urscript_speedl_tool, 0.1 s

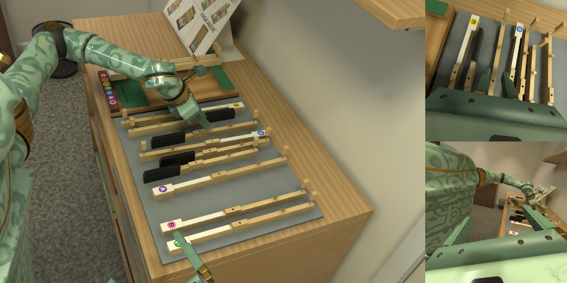R -42 573 318, -52 7 85, 78 -38 50, 110. L 49 736 854, 56 80 22, 37 0 -93, 24. Base. Camera 814, 7 69 72, 99 -10 0

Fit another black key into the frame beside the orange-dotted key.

speedl(in_tool([0.000, 0.000, 0.000, 0.00, 0.00, 0.00]), a=5) # right
rq_move(0) # right
speedl(in_tool([-0.007, -0.003, 0.006, 0.00, 0.00, 0.00]), a=5) # left
rq_move(199) # left
set_base([0.000, 0.000, 0.00])
